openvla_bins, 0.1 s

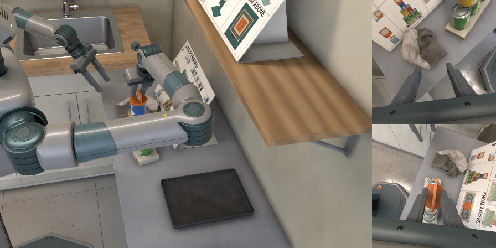R -181 -119 1579, -26 38 89, 90 -24 37, 30. L -357 -171 1814, 46 69 56, -34 72 -60, 60. Base. Camera 1225, 6 -76 -65

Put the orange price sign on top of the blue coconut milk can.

133 125 113 128 128 128 59 128 128 128 128 128 128 119 128 128 128
